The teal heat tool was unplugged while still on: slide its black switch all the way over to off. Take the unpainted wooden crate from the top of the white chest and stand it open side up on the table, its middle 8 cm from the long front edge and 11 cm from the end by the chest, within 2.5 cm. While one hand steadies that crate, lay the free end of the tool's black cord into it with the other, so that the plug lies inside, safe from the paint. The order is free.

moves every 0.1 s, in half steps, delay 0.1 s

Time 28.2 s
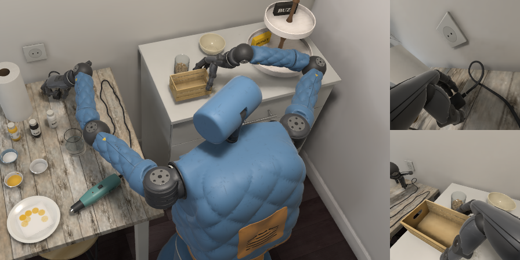C554 R529812537462586466456515589085t516496623i528597625m506597625r483596621e636786537 L382848536484599499598516485044t517483624i526423625m506423625r487459567e439804456

hold
R496498490500498500500 Lt500494500i499505500m500506500
R489498477500496500500 Lt500489500i499511500m500512500
R480496460500494500500 Lt500488500i499512500m500512500
R473496447500492500500 Lt500497499i500502499m500502499
R467496435499488501500 Lt501488497i500504499m500504498r500500498
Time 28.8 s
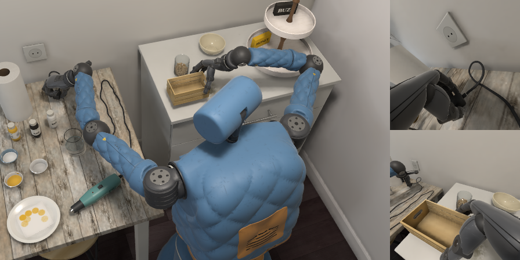C554 R526812531464586465453516587085t516496623i528597625m506597625r483596621e633785539 L382848536484599499598516485027t517476624i525431625m506432625r487459567e439803456

R461496423499486501500 L503496497t502477493i499509497m500508496r500500497
R460496419500486500500 L504482496t503473491i499513497m500512495
R458496418500486500500e431486512 L506464494r500500497
R458498418499486501500 L511442489t503474491i499515496m500514495r500500497
R460498416499486501500 L520424483
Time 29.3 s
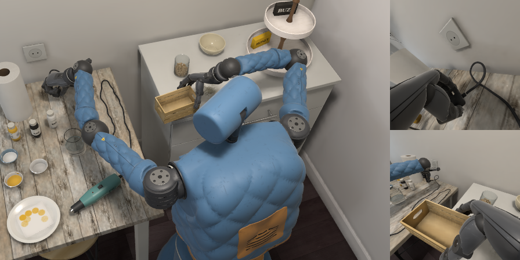C554 R515812510468586460442516580085t516496623i528597625m506597625r483596621e617783542 L382843536484599499598516485024t517472623i526431624m506432624r487459563e438802456

R460498419499486501500 L526416478501502499500r500500497e476466479
R460500419500486500500 L530416473501506499500
R460504419500486500500t502527502 L534420463501516499500
R460508419499486501500 L540430452501526499500r500499497
R460512419499486501500 L540444447503532497500
